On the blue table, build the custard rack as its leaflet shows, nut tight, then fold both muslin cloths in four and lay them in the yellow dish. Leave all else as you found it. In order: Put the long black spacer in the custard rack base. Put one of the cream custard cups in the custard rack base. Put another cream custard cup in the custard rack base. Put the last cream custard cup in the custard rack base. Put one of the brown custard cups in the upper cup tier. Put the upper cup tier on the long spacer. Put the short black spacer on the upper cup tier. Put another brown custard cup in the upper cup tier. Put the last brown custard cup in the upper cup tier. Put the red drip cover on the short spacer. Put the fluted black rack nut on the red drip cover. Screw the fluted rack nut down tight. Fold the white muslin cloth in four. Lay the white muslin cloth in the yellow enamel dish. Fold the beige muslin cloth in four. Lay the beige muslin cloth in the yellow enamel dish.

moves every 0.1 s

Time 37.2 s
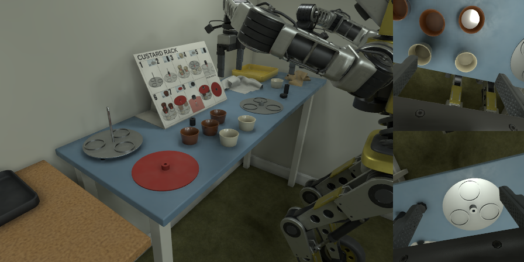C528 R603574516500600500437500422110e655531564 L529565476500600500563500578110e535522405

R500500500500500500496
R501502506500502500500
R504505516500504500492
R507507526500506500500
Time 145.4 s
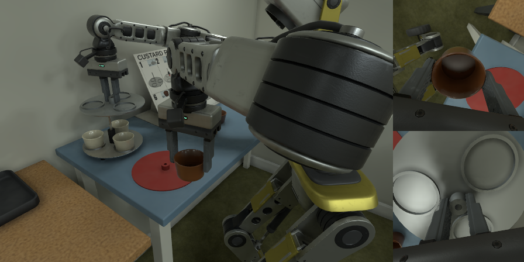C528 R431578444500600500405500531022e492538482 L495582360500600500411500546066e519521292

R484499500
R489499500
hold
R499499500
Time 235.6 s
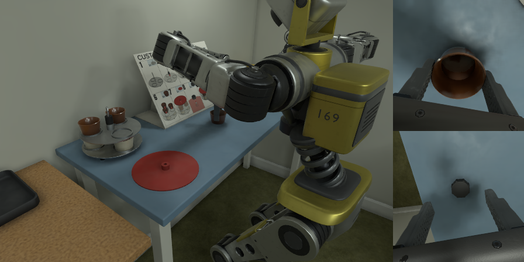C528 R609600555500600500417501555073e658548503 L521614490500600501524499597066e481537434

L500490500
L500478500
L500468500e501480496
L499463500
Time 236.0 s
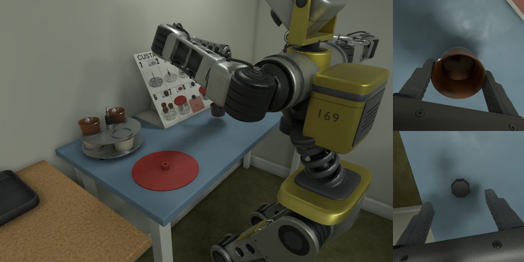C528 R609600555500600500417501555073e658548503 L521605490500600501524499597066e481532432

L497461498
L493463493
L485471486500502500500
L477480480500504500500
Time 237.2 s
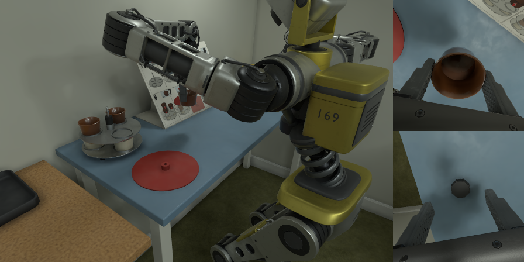C528 R609600555500600500417501555073e658548503 L490583463500600501538499593066e459523399

L470495474500503501500
L470495474499504500500
L471495474499504500500e493502466
L471495474500504500500e495502466
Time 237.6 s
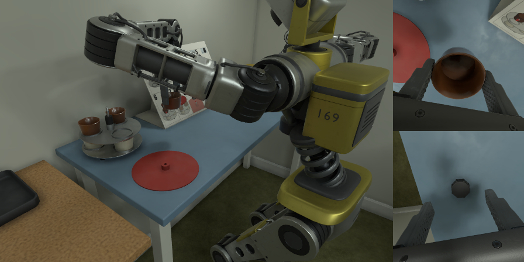C528 R609601555500600500417501555073e658548503 L477581451500600501543499590066e455524384

L471495474500504500500
L470495475500504500500
L468496477499503500500
L466497480499502500500
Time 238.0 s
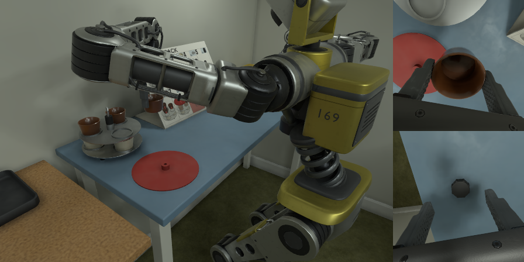C528 R609600555500600500417501555073e658548503 L463579441501600500548499588066e453528370

L464499484
L463500487
L462501489500500501500e501503490
L463503491e501501493
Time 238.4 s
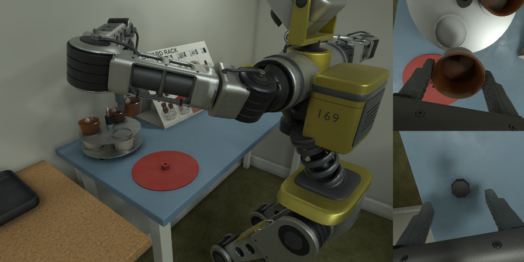C528 R609601555500600500417501555073e658548503 L446580435500600500548500588066e453531364

L471510495
L480517498
L489517500
L496513501
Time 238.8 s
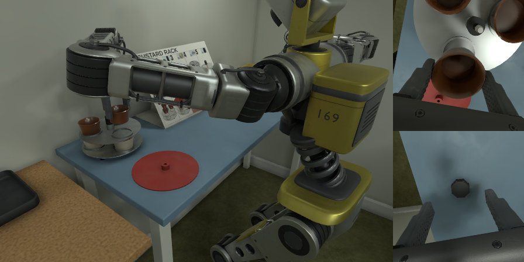C528 R609600555500600500417501555073e658548503 L438586434500600500548500588066e452533364

L499507501
hold
L500500500
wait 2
L500501500
L500503500
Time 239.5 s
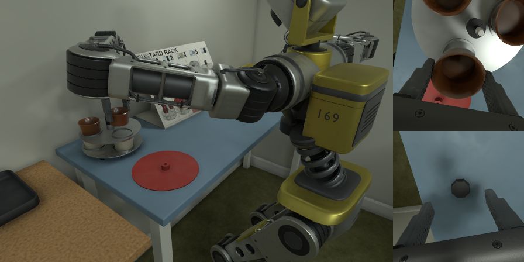C528 R609600555500600500417501555073e658548503 L438588435500600500548500588066e452534364

L501504500
L501505500
L500505501
L500506501
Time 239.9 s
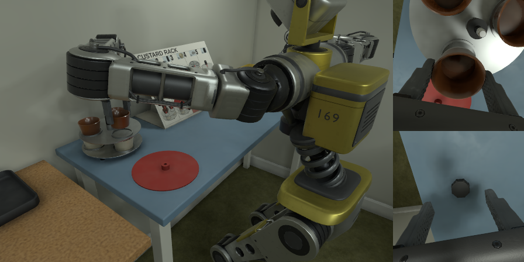C528 R609600555500600500417501555073e658548503 L438590435500600500548500588066e452534364

L500505500
L501505499
L501505500
L500506500
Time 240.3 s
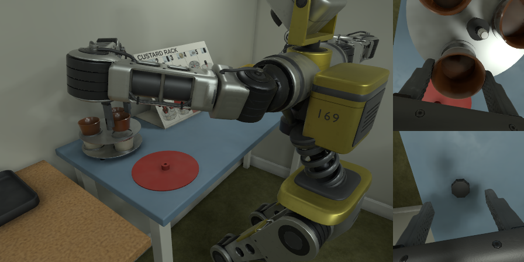C528 R609600555500600500417501555073e658548503 L438592435500600500548500588066e452535364

L500506500
L500505500
L500505500501500499500
L501505500
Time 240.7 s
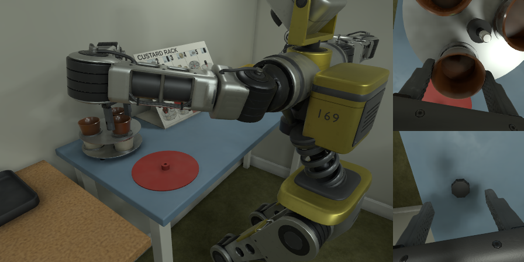C528 R609600555500600500417501555073e658548503 L438595435500600501548499588066e452536364

L500505500500500500500
L500505500
L500505501
L500504500
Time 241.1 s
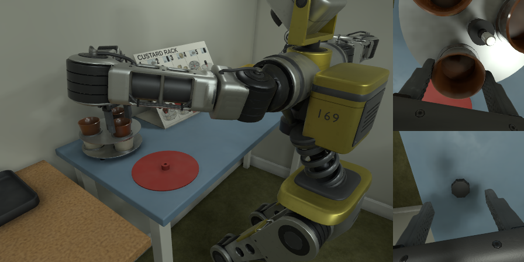C528 R609600555500600500417501555073e658548503 L438597435500600501548499588066e452537364

L500503500
hold
L500503500
hold
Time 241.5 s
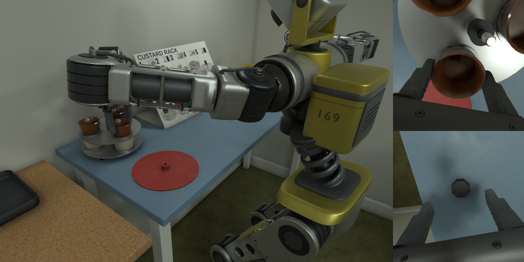C528 R609600555500600500417501555073e658548503 L439598435500600501548499588066e452537364

L500500500500500500500
hold
hold
hold
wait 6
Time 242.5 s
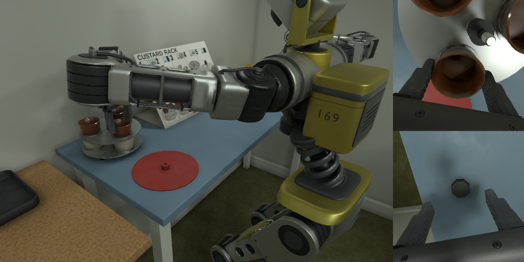C528 R609600555500600500417501555073e658548503 L439598435500600501548499588066e452537364

L500500500500500500510
L500500500500500500509
hold
hold
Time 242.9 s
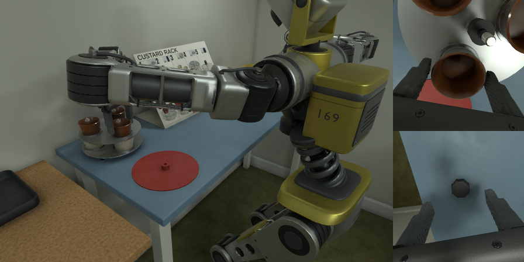C528 R609600555500600500417501555073e658548503 L439598435500600501548499588075e452537364

L500500500500500500511
hold
hold
hold
L500492500
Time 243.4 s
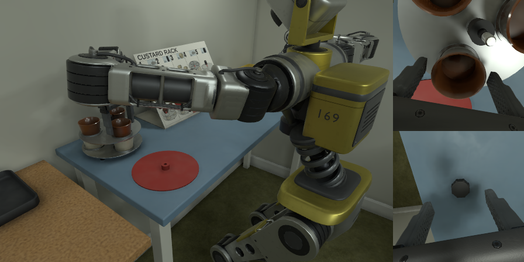C528 R609600555500600500417501555073e658548503 L439598435500600501548499588086e452537364

L500483500
L500475500
L500471500500500500496
L500468501500497500500
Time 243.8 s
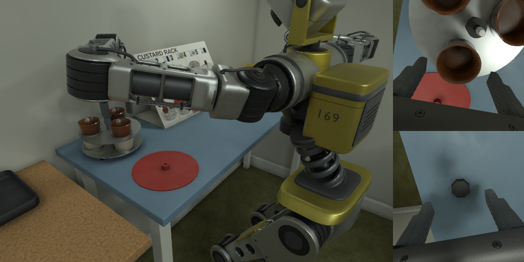C528 R609600555500600500417501555073e658548503 L438588435500600501548499588086e452534363

L500469500499493500500
L500471500499491500496
L500475500499491500500
L500482500499493500496
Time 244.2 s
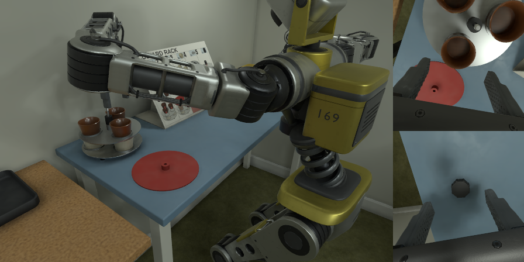C528 R609600555500600500417501555073e658548503 L438575435500600500537500593078e453530365

L500488500500495500500
L500494500500497500496
hold
hold
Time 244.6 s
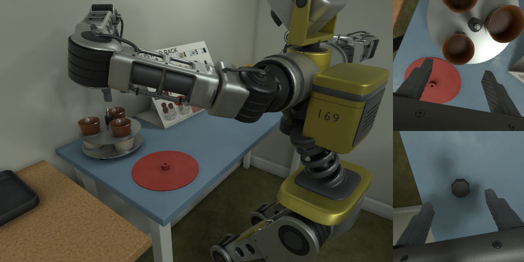C528 R609600555500600500417501555073e658548503 L439571435500600500532500595070e453529366

hold
L507503495e501499494
L515506489500499500497e502500486
L522508484500498500500
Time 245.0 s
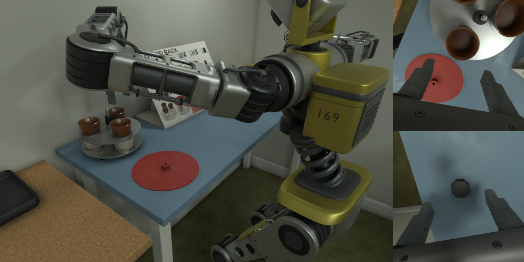C528 R609600555500600500417501555073e658548503 L443573432500600500531500595067e454529362

L526510482500498499500
L527510481500498499500
L528510481500498500497
L528510481500498500500
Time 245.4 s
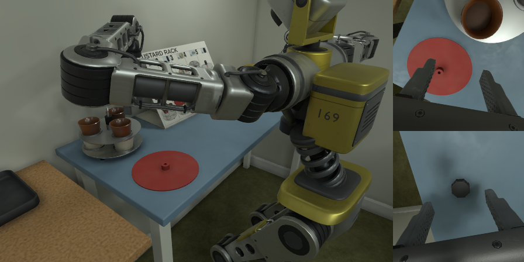C528 R609600555500600500417501555073e658548503 L455578423500600500529500596064e455533353

L528510480500498499500
L528511480500498499500
L527512481500498500496
L525516483500498500500
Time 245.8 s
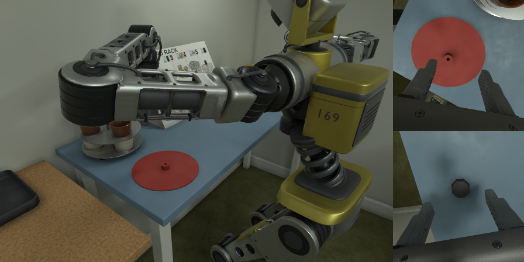C528 R609600555500600500417501555073e658548503 L467583415500600500526500597060e457537344

L522520485500498499500
L517526488
L512531491
L507530494
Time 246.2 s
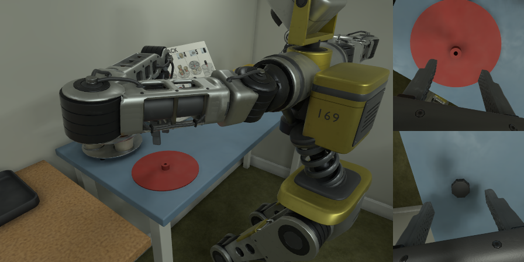C528 R609600555500600500417501555073e658548503 L474595410500600500524500597060e459542339

L505526496
L503520498
L502513499e501498500
L501506499e501496501
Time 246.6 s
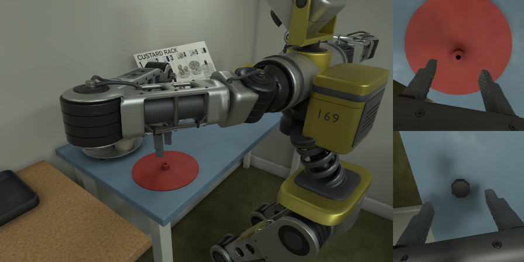C528 R609601555500600500417501555073e658549503 L475603409501600500524500597060e459543338

L500501500e500500501
hold
hold
L500503500
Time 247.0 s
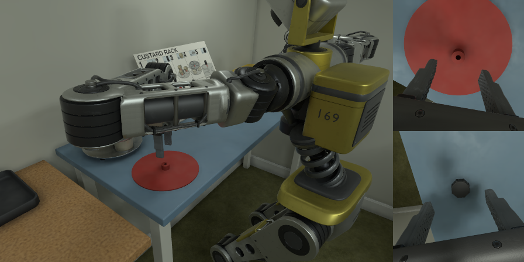C528 R609600555500600500417501555073e658548503 L475603409500600500524500597060e459543338

L500506500
L500508500
L500510500
L499510500499500501500
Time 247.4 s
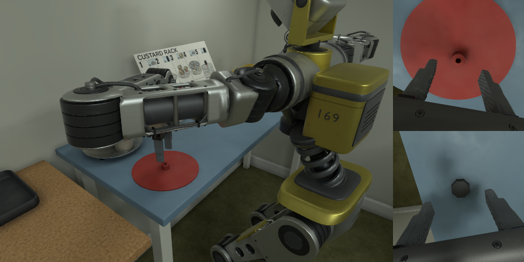C528 R609600555500600500417501555073e658548503 L475607409500600500524500597060e459544338

L499510500
L500510500
L500511499
L500511499
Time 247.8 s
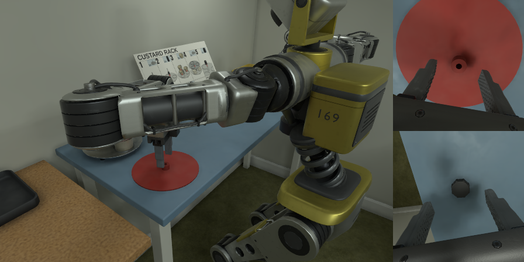C528 R609600555500600500417501555073e658548503 L475612408500600499524501597060e459545339

L499510500
L500510500
L500510500
L500509500
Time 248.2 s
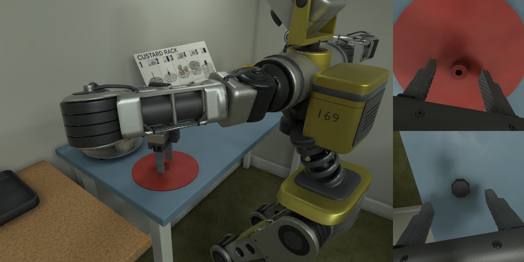C528 R609600555500600500417501555073e658548503 L475616408500600499524501597060e458546340

L500508500
L500506500
L500504500
hold
